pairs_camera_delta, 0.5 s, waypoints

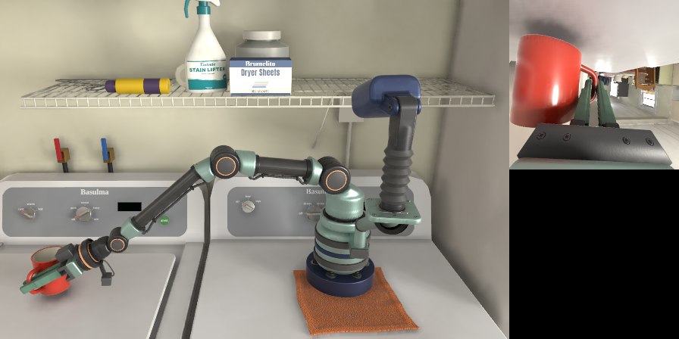R -520 267 967, -89 45 0, 17 33 -93, 10. Camera 649, -1 -94 -35

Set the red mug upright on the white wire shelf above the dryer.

position x=+87 y=-174 z=-38 rotation rx=+1.5 ry=+0.0 rz=+0.2 grip=-10
